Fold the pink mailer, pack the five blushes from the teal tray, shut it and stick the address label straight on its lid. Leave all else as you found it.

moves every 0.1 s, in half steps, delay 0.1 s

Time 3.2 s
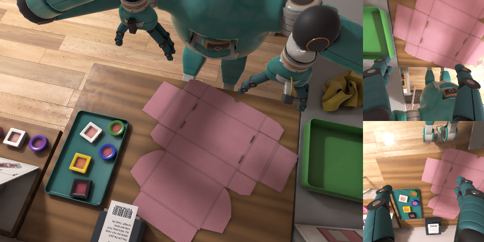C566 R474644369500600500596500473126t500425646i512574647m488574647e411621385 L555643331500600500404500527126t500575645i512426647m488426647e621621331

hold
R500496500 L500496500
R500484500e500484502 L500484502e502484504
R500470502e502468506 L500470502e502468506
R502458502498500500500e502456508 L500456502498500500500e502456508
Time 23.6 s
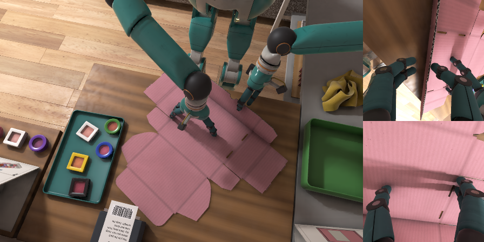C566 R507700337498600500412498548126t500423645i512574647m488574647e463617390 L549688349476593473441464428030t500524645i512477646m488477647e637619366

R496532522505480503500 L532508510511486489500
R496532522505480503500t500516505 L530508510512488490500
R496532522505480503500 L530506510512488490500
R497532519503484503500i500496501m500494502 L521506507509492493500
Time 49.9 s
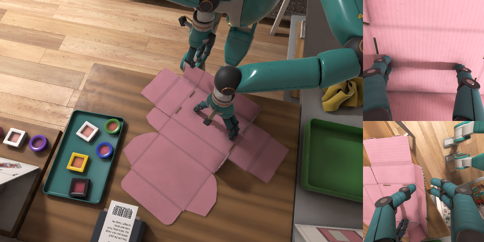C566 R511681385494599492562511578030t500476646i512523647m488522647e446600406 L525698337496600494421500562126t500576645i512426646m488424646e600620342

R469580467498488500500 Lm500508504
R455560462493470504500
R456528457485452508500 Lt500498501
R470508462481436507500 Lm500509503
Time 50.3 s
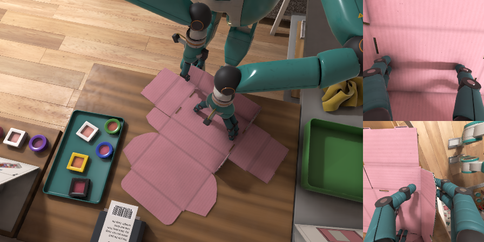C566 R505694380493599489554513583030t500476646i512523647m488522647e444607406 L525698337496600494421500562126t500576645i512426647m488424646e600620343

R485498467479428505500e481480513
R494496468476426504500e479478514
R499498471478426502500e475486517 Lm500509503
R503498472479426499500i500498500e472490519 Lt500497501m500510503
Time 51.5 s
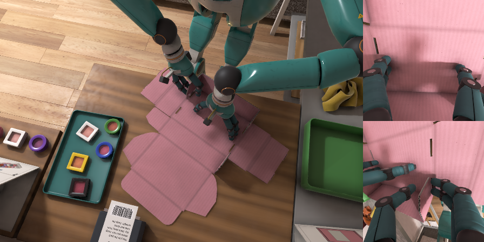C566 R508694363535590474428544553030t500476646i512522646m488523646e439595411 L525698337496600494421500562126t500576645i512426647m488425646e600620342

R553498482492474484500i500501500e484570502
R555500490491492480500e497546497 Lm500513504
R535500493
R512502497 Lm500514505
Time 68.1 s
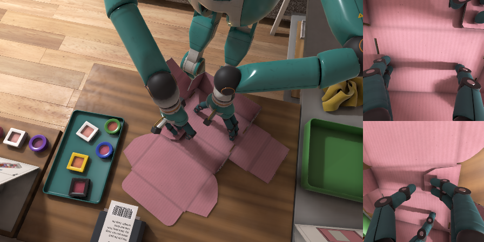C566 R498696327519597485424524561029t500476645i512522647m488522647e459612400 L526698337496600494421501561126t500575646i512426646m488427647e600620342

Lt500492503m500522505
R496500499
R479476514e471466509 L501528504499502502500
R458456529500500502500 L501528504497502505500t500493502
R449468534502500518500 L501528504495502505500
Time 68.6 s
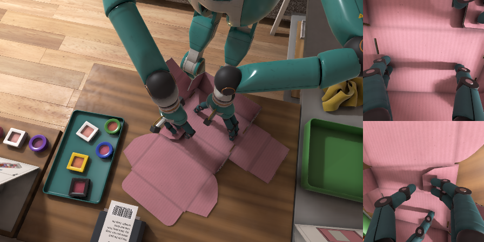C566 R496695329519597485424524561030t500476645i512523646m488523647e457610400 L526698337495600493421500561126t500575646i512426646m488426647e600620343

R454498532504500534500 L503528503495502505500t500494502
R469518522499502544500 L502528501495502505500
R477526516491504546500 L502528501497502505500
R489520507493502529500 L500528502t500494502
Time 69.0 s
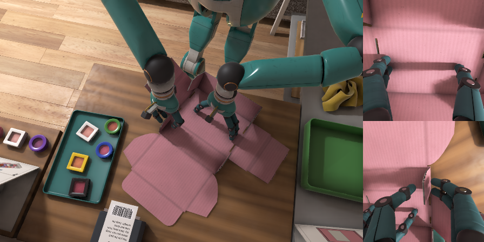C566 R486691336498599485421508561030t500476645i512523646m488523647e455598402 L526698337492599488421501561126t500575646i512426646m488426646e602620343

L500528502500502502500
R497504497500500502500 Lm500522506
Lt500494502
hold
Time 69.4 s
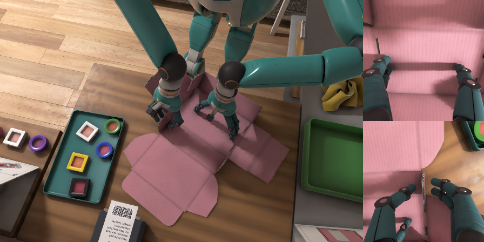C566 R484694337485597481422500562030t500476645i512523646m488523647e460596400 L526698337491599487421501561126t500575645i512426646m488426646e603620343

Lt500495502
hold
Rt500504500i500495500m500494500
hold
Rt500504500i500495500m500494500 Lt500494503m500522507
Rt500504500i500495500m500494500
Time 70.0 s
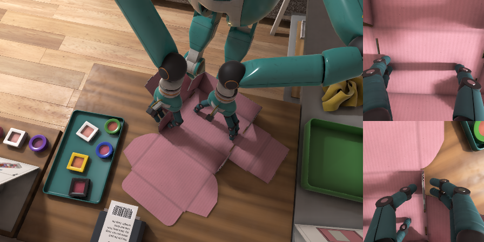C566 R484694337485597481421500562024t500478645i512520646m488519647e460596400 L526698337491599487421501561126t500575645i512426646m488426646e603620343

Rt500504500i500495500m500494500
Rt500504500i500495500m500494499 Lm500522506
Rt500504500i500495500m500494499 Lt500495502
Rt500504500i500495500m500494500
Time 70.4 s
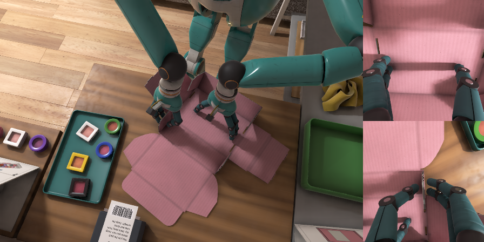C566 R484694337485597481421500562013t500483645i512514647m488513647e460596400 L526698337491599487421501561126t500574646i512426646m488426647e603620343

Rt500504500i500495500 Lt500496501
Rt500504500i500495500m500495500
Rt500504500i500495500m500496500 Lm500522505
Rt500504500i500496500m500499500
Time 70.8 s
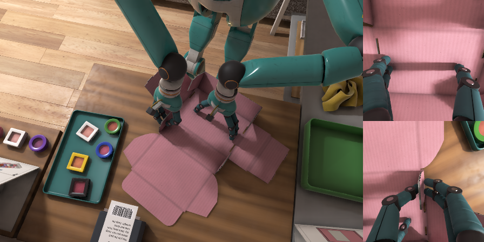C566 R484694337485597481421500562003t500488645i512508647m488507647e460596400 L526698337491599487421501561126t500575646i512426646m488426647e603620343

Rt500507497i500495498m500493497
Rt500515492i500489494m500486493 Lm500521505
Rt500521488i500484491m500481490 Lt500496502
hold
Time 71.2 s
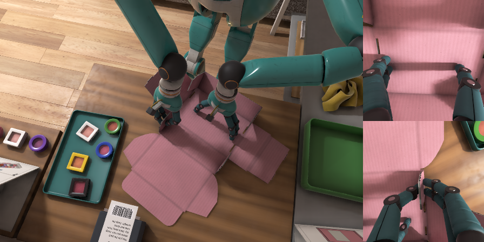C566 R484694337485597481421500562000t500490645i512506646m488506647e460596400 L526698337491599487421501561126t500575645i512426646m488426647e603620343

Rt500521488i500484491m500481490 Lm500521506
Rt500520489i500484492
hold
R501500498
hold
R501500496 Lt500497501
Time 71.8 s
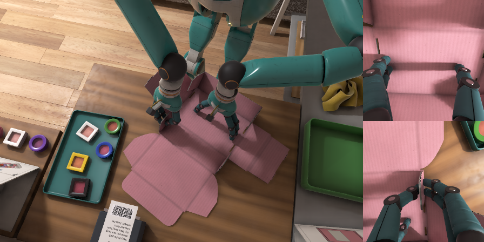C566 R484694337485597481421500562000t500491645i512505646m488506646e460596400 L526698337491599487421501561126t500575646i512426646m488426647e603620343

Lm500521506
hold
R502498500 Lm500520506
R511492510495500503500
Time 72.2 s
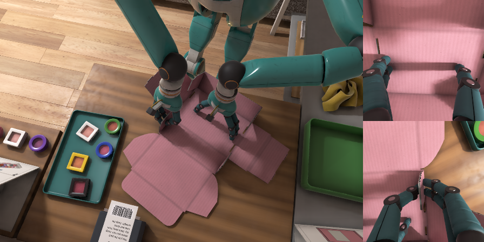C566 R484694337485597481421500562000t500491645i512505646m488506647e460596400 L526698337491599487421501561126t500575646i512426646m488426647e603620343

R520484524491500506500
R529484534489500507500
R532490537489500507500
R536498538491498506500
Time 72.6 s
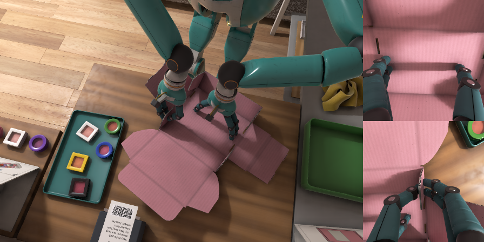C566 R487691341480595475422500562000t500491645i512505646m488505647e463590401 L525698338491599487422501562126t500576645i512426646m488426647e603620343

R539506540491498506500e541470500
R539518540491500506500
R537528540493500504500
R531536533497498503500 Lt500494502
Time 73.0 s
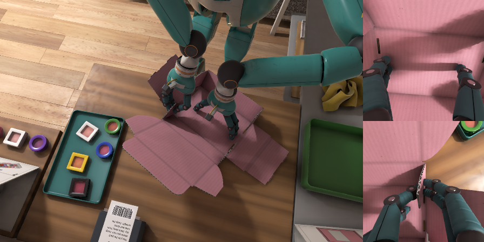C566 R492691347474590467422500562000t500490645i512505645m488504646e471583401 L526698338492599487422501562126t500577645i512426646m488426647e602620343

R522540523500498502500t500522488m500484492
R514534513502498500500 Lt500494503
Lt500493503
hold
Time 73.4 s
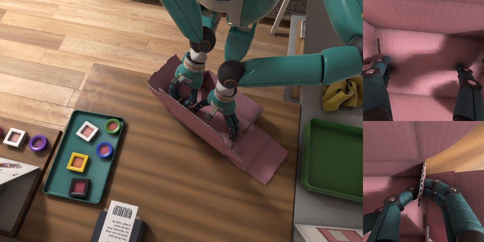C566 R496694352471588463422500562000t500491645i512506645m488504646e476584400 L526698338491599487422502562126t500577644i512426646m488426647e602620343

Lt500492503
hold
hold
R502516501 Lt500492503m500521506
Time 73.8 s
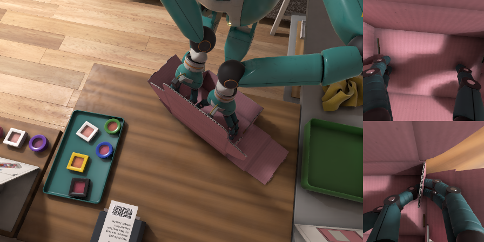C566 R496695352471588463422501562000t500491645i512506645m488504646e476584400 L525698338491599487422501562126t500577645i512426646m488426647e602620343

R503518503
R505518505 Lt500491503
R506518507
Lt500491504m500522506
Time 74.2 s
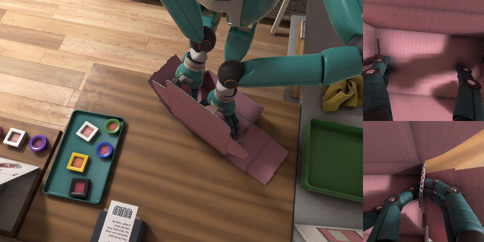C566 R496695353471588463422501562000t500491645i512506645m488504646e476584400 L525698338491599487422501562126t500577645i512426646m488425646e602620343

hold
Lt500490504
hold
L501520496t500490502i500505500m500516503
L503480495t500486501i500513501m500516501e508480500
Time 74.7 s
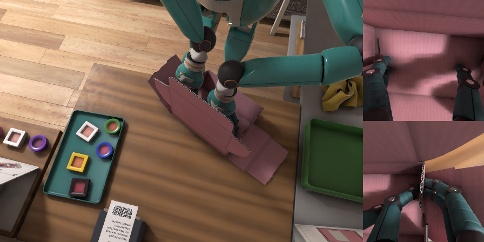C566 R496695353471588463422501562000t500491645i512506645m488504647e476584400 L525698338491599487422501562126t500576645i512426646m488425646e603620343

Rt500521488i500484494m500483491 L507434494i500512500m500514501
L515398494503496505500t500491499i500510500m500508499
L528394495510492506500t500495499i500504500m500502499
L546410484519480510500t500500501i500502501m500501500
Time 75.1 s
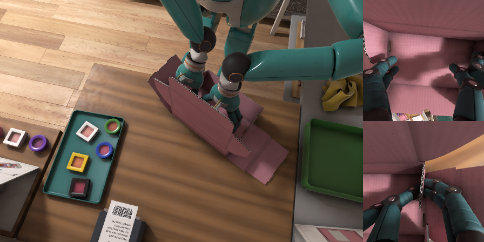C566 R497695353471588463422500562000t500491645i512507646m488504646e476584400 L527686337490599488421499561105t500562646i512440647m488441647e606612343

L561434470530464511500t500491502i500511501m500510501
L572462457536450513500t500499500i500501500m500500499
L573484453541440514500t500493500i500505500m500505500
L569498454542438512500t500503498i500495499m500495499
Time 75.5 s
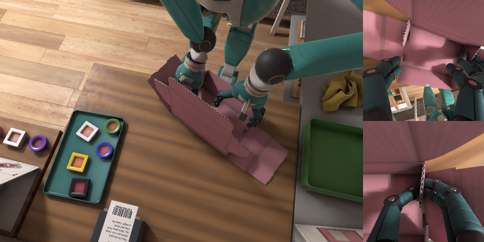C566 R497695353471588463422500562000t500491645i512507646m488504646e476584400 L539670332482598504410482539093t500556647i512447648m488447647e621605349

L563506455544438510500
L552514460548440509500e521508511
L543522464549442508500e509514504
L534532471551444506500
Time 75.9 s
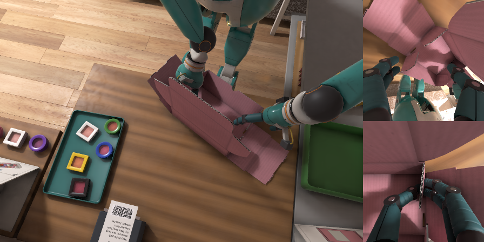C566 R497695353471588463422500562000t500491645i512507646m488504646e476584400 L552670323467591524406470487099t500559645i512442647m488442647e630605354

L527538475553446505500
L516544483553448505500
L508550492551452508500
L493560506546460509500
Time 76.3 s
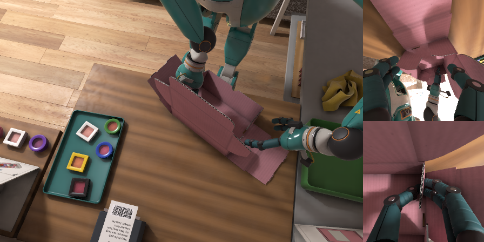C566 R497695353471589463422500562000t500491645i512507646m488504646e476584400 L557677318449576540422480440100t500559645i512442647m488442647e630612353

L482564517538468511500
L483542515522482507500
hold
L500502500500498500500
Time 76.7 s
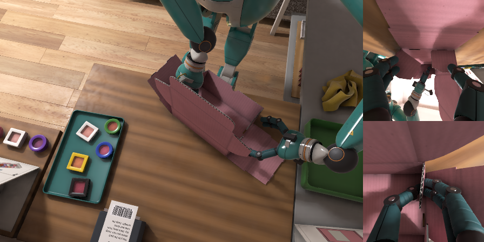C566 R497696353471589463422500562000t500491645i512507646m488504647e476584400 L554687321435560546439495421100t500559645i512442647m488442646e628623352

hold
hold
L500502498
Rm500482490
Lt500502500i500497500m500498500
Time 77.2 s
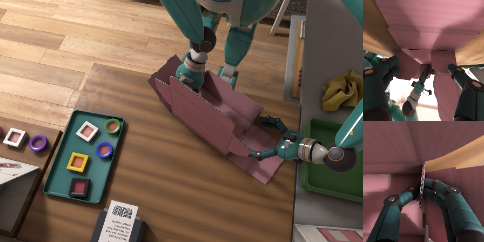C566 R497695353471589463422500562000t500491645i512507646m488504646e476584400 L554687320434560546440495420100t500559645i512442647m488442646e628623352

Lt500514498i500486498m500486498
Lt500529491i500471491m500474493
Lt500536483i500467486m500464485
Lt500527484i500470484m500473486
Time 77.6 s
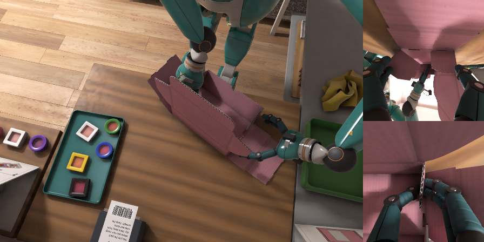C566 R497696353471589463422500562000t500491645i512507646m488504646e476584400 L554687320434560546440495420126t500580641i512422642m488423643e628623352

Lt500515489m500481488
Lt500507494
hold
hold
